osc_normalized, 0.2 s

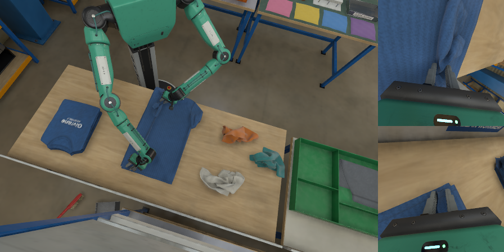R 672 -438 828, -14 -69 -72, -77 -39 52, 22. L 328 -34 830, -40 -42 -82, -57 -58 58, 22. Base. Camera 1006 -286 2123, -30 24 -93, 47 88 8

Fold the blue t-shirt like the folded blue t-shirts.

[0.019, 0.058, 0.054, 0.000, 0.000, 0.000, 0.60, 0.036, 0.038, 0.060, 0.000, 0.000, 0.000, 0.61, 0.000, 0.000, 0.000]
